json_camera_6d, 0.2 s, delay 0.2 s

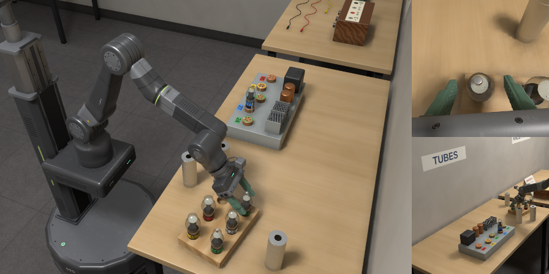R 123 199 1205, 57 76 31, -43 60 -68, 68. Base. Camera 1029, -1 -75 -66
{"arm": {"position": [0.123, 0.199, 1.205], "rotation": [0.700, -0.258, -0.666, -0.426, 0.599, -0.679], "gripper": 0.068}, "base": [0.000, 0.000, 0.000]}

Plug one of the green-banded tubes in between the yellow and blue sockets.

{"arm": {"position": [0.123, 0.199, 1.204], "rotation": [0.700, -0.257, -0.666, -0.426, 0.599, -0.678], "gripper": 0.028}, "base": [0.000, 0.000, 0.000]}
